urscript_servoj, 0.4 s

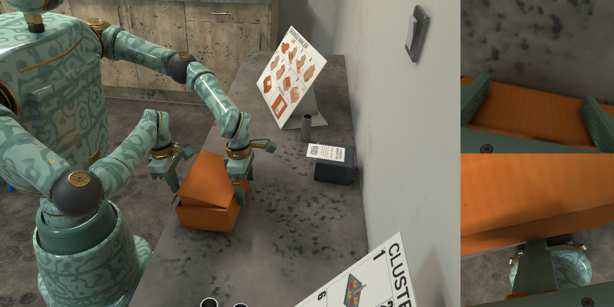R joints 79 20 -89 110 95 -110 124, 432 -34 60, 17 0 -99, 1 -100 0, 0. L joints 91 -2 -96 46 107 -88 76, 628 12 60, 14 0 -99, 0 -100 0, 100. Torso joints 272. Base. Camera 813 -772 758, -23 78 -58, 96 27 -2
servoj([1.3869, 0.3548, -1.5609, 1.9226, 1.6563, -1.9149, 2.1720]) # right
rq_move(255) # right
servoj([1.5795, -0.0328, -1.6836, 0.7946, 1.8624, -1.5334, 1.3194]) # left
rq_move(22) # left
set_torso([0.272])
set_base([0.000, 0.000, 0.0000])

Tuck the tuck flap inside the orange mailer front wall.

servoj([1.4603, 0.3491, -1.5210, 1.8708, 1.7449, -1.9351, 2.1248]) # right
servoj([1.5790, -0.0309, -1.6832, 0.8014, 1.8642, -1.5352, 1.3151]) # left
set_base([0.000, 0.000, 0.0001])
